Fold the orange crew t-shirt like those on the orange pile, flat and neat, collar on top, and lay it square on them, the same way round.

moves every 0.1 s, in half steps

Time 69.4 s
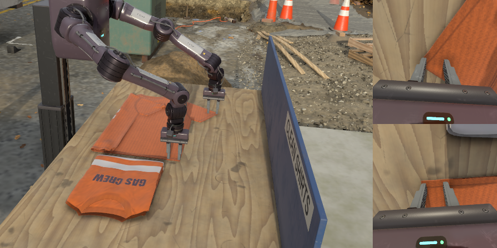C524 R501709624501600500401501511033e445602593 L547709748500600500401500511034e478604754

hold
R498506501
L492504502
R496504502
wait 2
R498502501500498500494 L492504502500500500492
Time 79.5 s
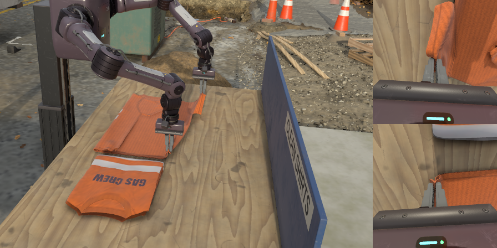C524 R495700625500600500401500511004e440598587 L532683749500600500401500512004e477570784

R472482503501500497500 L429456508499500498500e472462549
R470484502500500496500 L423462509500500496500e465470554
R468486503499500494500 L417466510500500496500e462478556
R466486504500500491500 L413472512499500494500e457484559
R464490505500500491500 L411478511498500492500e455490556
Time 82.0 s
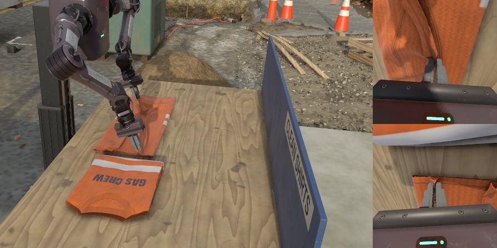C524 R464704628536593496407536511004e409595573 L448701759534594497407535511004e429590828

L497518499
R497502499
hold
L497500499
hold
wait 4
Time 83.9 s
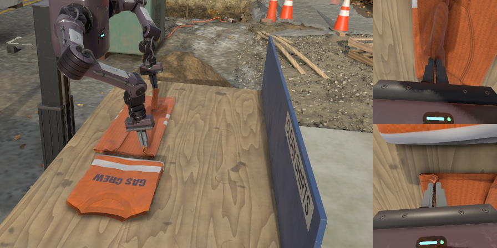C524 R470699628521598498403521510004e418595575 L471682756522598497403522511004e439586825

R528482497502500517500 L579448490504500520500
R529484496502500517500 L583460490503500519500
R532486497501500515500e547498520 L585476489501500515500
R533492498500500513500e548498522 L585492489502500512500e564488450
R533498498500500513500 L581504491502500512500e565482443
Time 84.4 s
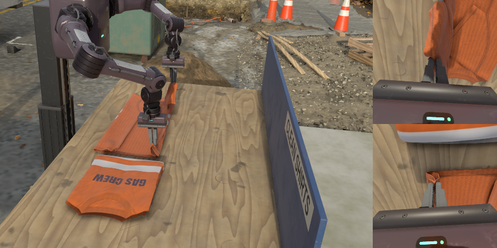C524 R480694627504600500401504511004e429595579 L497672753504600500401504511004e457581813

R530504498 L572512491e552490448
R529504496 L562518492501500502500
R519502497 L539516497
R508502498 L518510500
R498500501500500500500 L492504502
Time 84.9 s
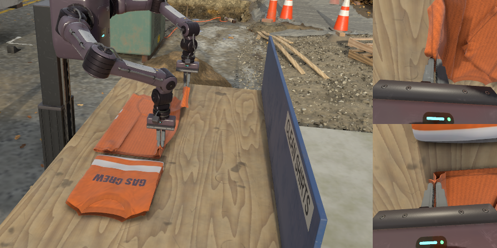C524 R487696626500600500401500511004e434596583 L511675752500600500401500511004e466581804

R488498504 L468500503
R480498504 L445498507
R474498502 L429498508
R471500501500500496500 L421502510500502496500
R471502501499500489500 L417510510499502489500
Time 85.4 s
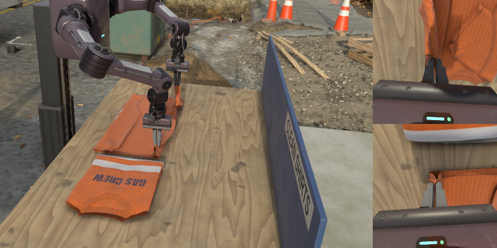C524 R482696626502600500401502511004e431595581 L497676753502600500401502512004e458582812

R471506504498500488500 L417522510498500488500
R471510504500500487500 L419532509498500488500
R472514503499500485500 L423540509497500486500
R474514502498500483500 L426546510498500483500
R472514503500500482500 L429550508498500483500
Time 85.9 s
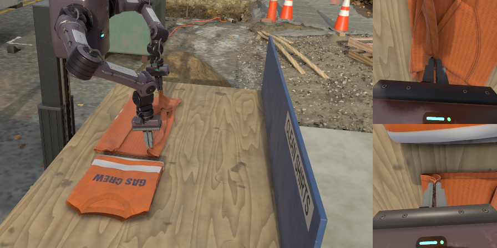C524 R475699627515599498402516511004e422596576 L475685756516599498402516511004e444586822

R472512503500500482500 L431548507498500483500
R476512501498500483500 L435546505498500483500
R477512503499500485500 L437542506496500484500
R480510504500500487500 L445538507498500488500
R482508500499500489500 L452532507499500489500
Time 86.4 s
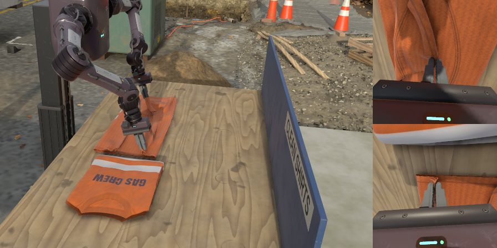C524 R468702628530595497405530511004e412596574 L458698758529596497405530511004e430589828

R485508501499500489500 L462526504497500490500e471512506
R487508500499500489500 L468518503497500490500e477516503
R489504501 L472512503498500492500e489512501
R491500500 L481506503e492512497
R494500501 L489502501
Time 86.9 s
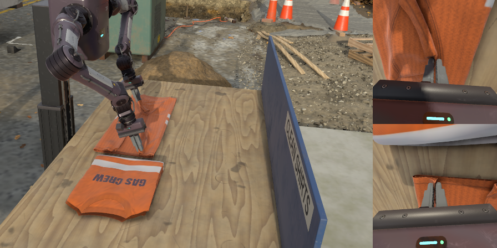C524 R465704628536593496407536510004e409595573 L449703759536593496407536510004e425592829

L496500500
R498500501
hold
hold
hold
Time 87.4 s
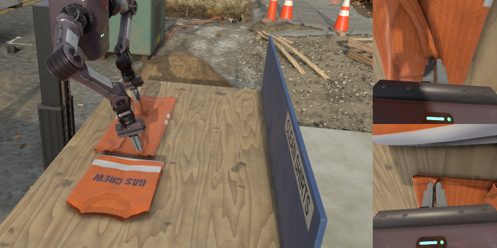C524 R465704628536593496407536510004e409596573 L449703759536593496407536510004e425593829

hold
L501502497
L503502496
L502500499
hold
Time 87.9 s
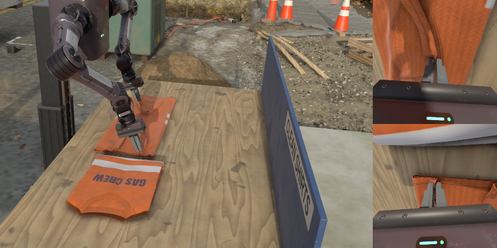C524 R465704628536593496407536510004e409595573 L450703758536593496407536510004e425593828

L498500501
hold
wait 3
R496500500 L490498503502500499500
R491500500 L482498505
R491498500498500501500 L481498503501500502500
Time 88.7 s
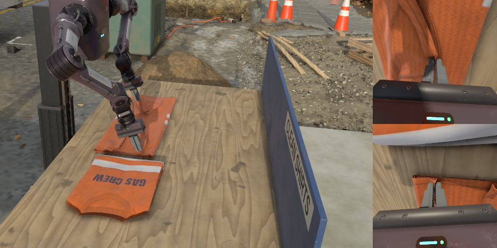C524 R464704628536593496407536510004e408595573 L448703759536593496407536511004e425593828

R491498500499500503512 L483498502500500504512
R496498500500500504500 L489496501500500504500
R496498500500500504528 L496496500500500504528
R497496499500500504500 L497496499500500504500
R497494499500500504500 L497496499502500504500
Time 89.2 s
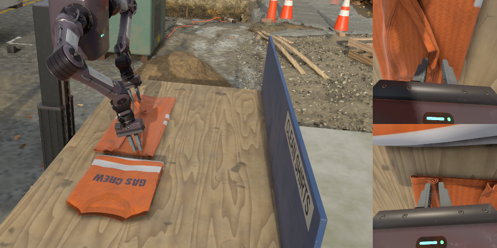C524 R463704628532595496406532510022e409595573 L446703759532595497406532511032e424592829

hold
hold
hold
hold
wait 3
L497498504
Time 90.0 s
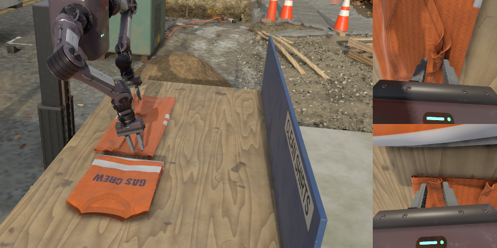C524 R463703628531595496405531510032e410595573 L446702759531595497406531511032e424592829

hold
L498500501
hold
hold
R501502502503500510506 L498502496499500512504
R501506502504500520508 L497506495499500523506
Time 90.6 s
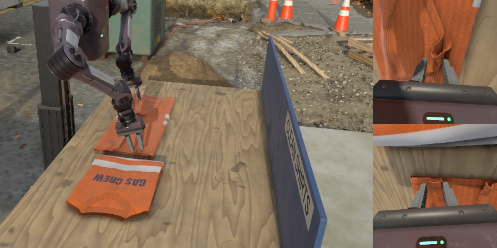C524 R463704628528596497405528510032e411596573 L446703759528596497405528511032e425591829

R501508502503500528500 L498508501501500529500
R498510501503500532500e554508517 L496508505502500530500
R491506500504502529500 L489506506504500529500
R482502500501502524500 L480504504505500527500
R471500504501500515500 L471502504504500516500
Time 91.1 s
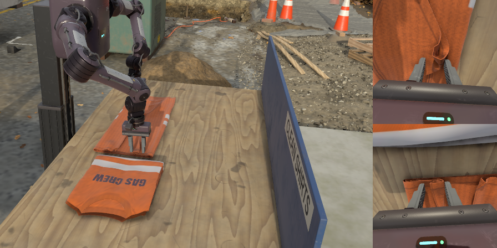C524 R462706629502600500401502512040e422598577 L444705759502600499401502511038e434595825

R464500505 L464502505
R459500504 L458502506
R461500503 L459500504
R463500503 L463500503
R466498504 L464500505
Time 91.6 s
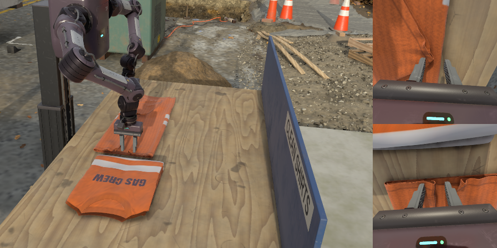C524 R452706630500600500401500512040e418597575 L434705760500600500401500511038e431595827

R471490504 L471494504
R475482504 L474486502
R480472501 L480472501
R487460500 L488462502
R496454500 L498456501
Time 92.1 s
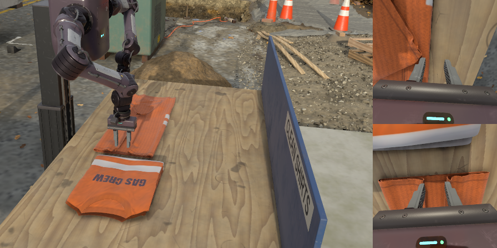C524 R446700630500600500401500512040e413595573 L429699761500600499401500511038e425590829

R502456499 L504456500
R502470499 L506470499
hold
hold
hold
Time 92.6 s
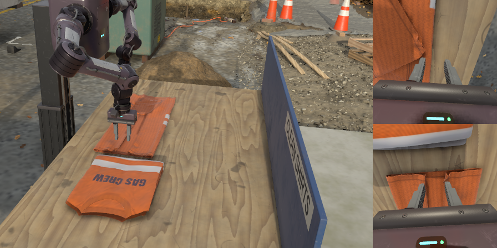C524 R447693630500600500401500512040e412592573 L430693761500600499401500511038e424588830

hold
B500500504
B499499513
B497498525
B496497535
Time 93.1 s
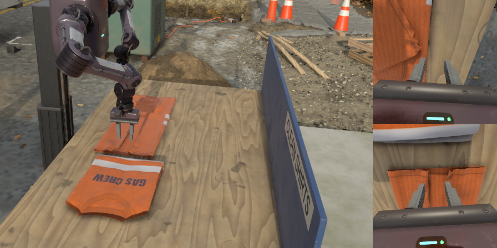C524 R450694633500600500400500506040e416592573 L426693763500600500400500506038e418588831

L496498500 B496496544
B495496553
B494495561
B493494567
B493494572
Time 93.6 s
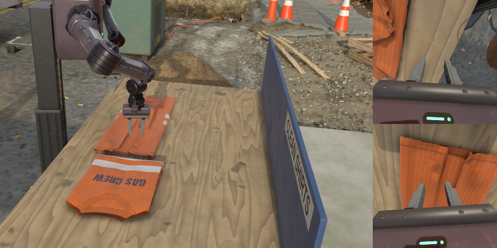C524 R460693647500600500401500484040e439592581 L408693768500600499401500483038e387588833

B493494576
B493493578
B493493578
B493494576
B493494573
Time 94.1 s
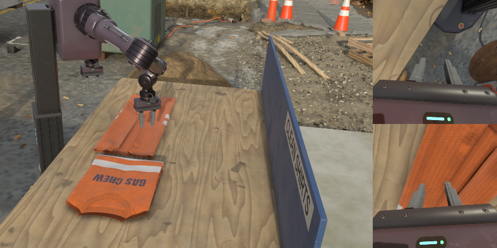C524 R469693668500600500410500456040e469592599 L384693769500600499411500455038e345588825

B493494569
B494495563
B495496556
B495496548
B496497539
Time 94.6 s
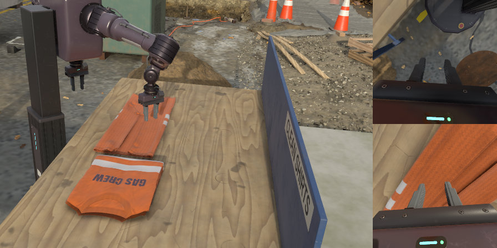C524 R471693685500600500422500437040e487592619 L366693765500600499422500437038e315588810

B497498528
B499498517
B499499507
hold
hold
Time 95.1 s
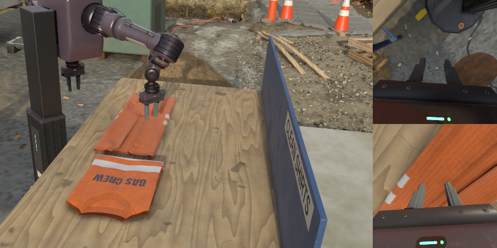C524 R471694689500600500425500434040e491592624 L363693763500600500425500434038e308588805

hold
R503496519500496500500 L514496504500496500500
R508494541500490500500 L532494510500490500500
R515492558500486500500 L545494517500486500500
R516492564500486500500 L550494519500486500500
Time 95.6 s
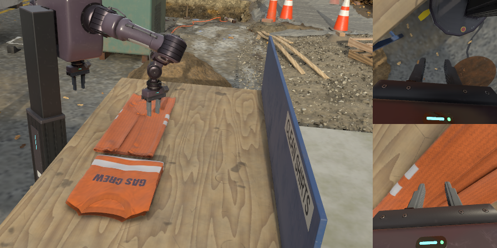C524 R474692698499600500430500428040e494595631 L370692766500600499431500428038e314592808

R515492571500484500500 L557492518500484500500
R515492576500482500500 L559492518500482500503
R518492581502482499500 L563492521500482500500
R520492585502482499500 L568494523500482500500
R520496589499480498500e512492595 L571498524501480502500
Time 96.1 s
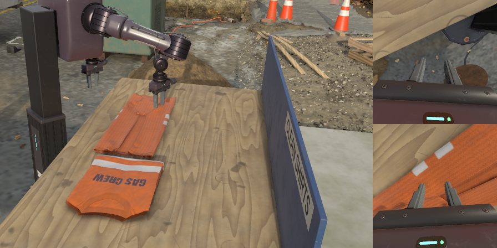C524 R479691721499600500444500417040e498598651 L388690772500600499444499417039e329598814

R519498592500478500503e507484600 L574500524503478501500
R522500593500478500500e499488593 L574502524502478499500e566510510
R522502593502478499500 L574504524500480500500e568500509
R520506594502478499500 L575506522500480500500e567498508
R519510592500480500500 L573510523500478500500e570492504
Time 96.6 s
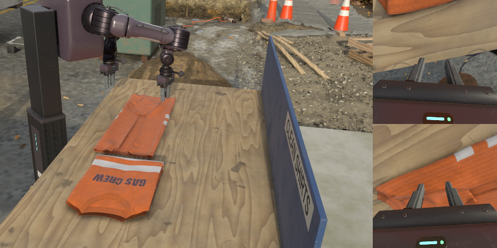C524 R485692747499600500462500407043e497596677 L409692779500600499462499407041e348600816

R520512589502480499500 L571512524502478499500e565496500
R521512586502480499500 L569514524502480499503e559502496
R521514582501482497500 L567514519500482500500e554510492
R518514577501482497500 L562514519500482500500
R517514570502484499500 L557514518502484499500
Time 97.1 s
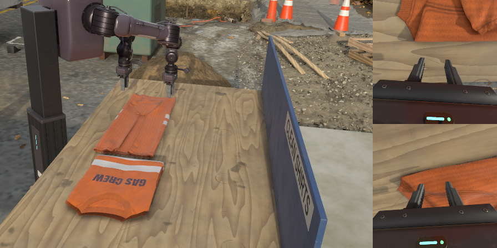C524 R490696769500600500478500402043e487597701 L427696785499600500478500402041e364601815

R515514562502486499500 L551514516501486497500
R512512553500488500500 L543512513499488498500
R511510542500490500500 L535510511500490500500
R507502526501494497500 L522506504502494499500
hold
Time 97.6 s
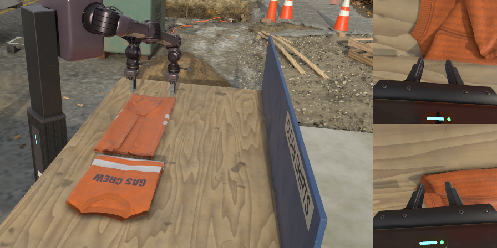C524 R493699784500600499489499401043e465601721 L438699789500600500489500401044e373604812

hold
L500498496500500500500
hold
L499498498
R496496493
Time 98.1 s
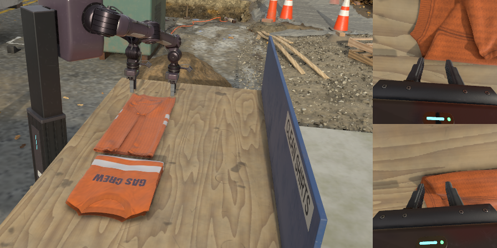C524 R494699784500600500489500401043e465601721 L438699789500600500489500401044e373604812

R496498493e505498497 L499500498
R495508491e507510496 L499510498e506510499
R499520489e500528500 L499522498e506522499
R498524492e495532503 L501524497e505526497
R499514494e491518505 L501514497e504518495
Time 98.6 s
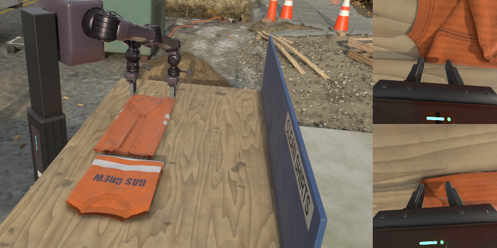C524 R494704784500600500489500401043e466605720 L438704789500600500489500401044e373608812

Re490506503
Re490504503
hold
hold
L499500498
hold
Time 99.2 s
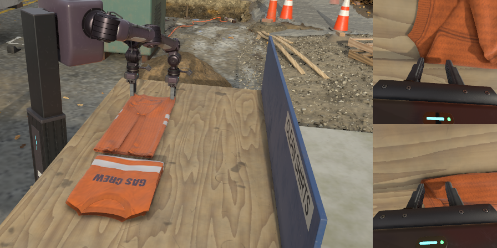C524 R494704784500600500489500401043e466605720 L438704789500600500489500401044e373608812

R496500488 L500502496
R495504482503500501500 L502506490
R499510480 L502510487501500502500
R501514484 L502514490
R498514488 L500516496
